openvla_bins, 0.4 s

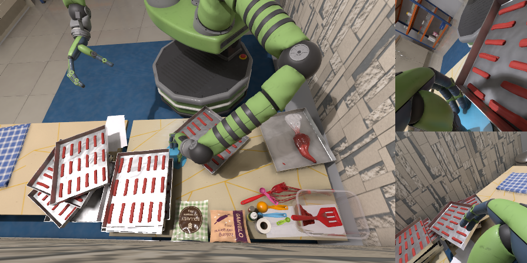R -404 -230 781, 61 77 19, -74 64 -22, 118, tips 15 -28 141, 23 110 144, 6 110 144. L -92 93 842, -34 53 77, 36 83 -42, 59, tips 16 -4 145, 23 -78 144, 6 -76 144. Camera 1117, -9 -49 -87

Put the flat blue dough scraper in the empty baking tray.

128 128 128 128 128 128 255 128 128 128 128 128 128 128 128 128 100 114 139 127 130 134 92 127 127 128 128 128 128 128 128 128
